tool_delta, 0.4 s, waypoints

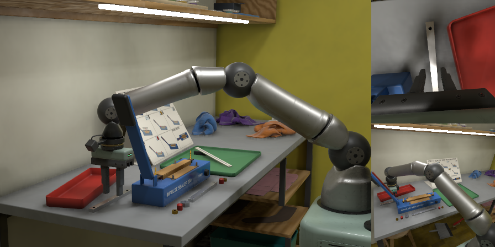R -202 419 1356, 0 100 0, -91 0 41, 33. Camera 452, 0 17 99, 100 -1 0

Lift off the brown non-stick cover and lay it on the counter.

R451469452
